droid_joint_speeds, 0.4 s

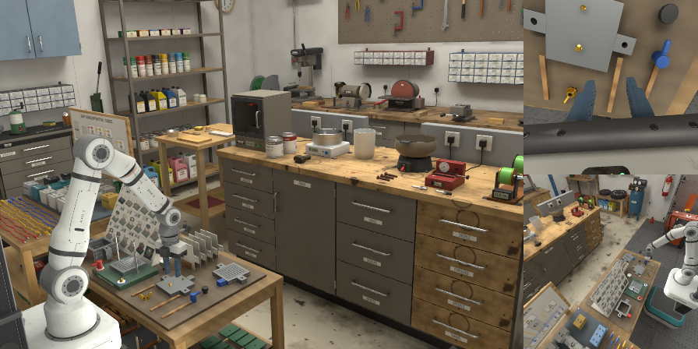R joints 0 17 129 2 36 -16, 445 2 115, -3 2 -100, 26 -97 -3, 38. Torso joints 418. Base. Camera -426 -1359 954, 68 68 -29, 70 -72 -5

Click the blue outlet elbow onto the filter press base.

[0.38, 0.20, -0.10, -0.03, -0.15, -0.31, 0.65, 0.000, 0.000, 0.000, 0.000]
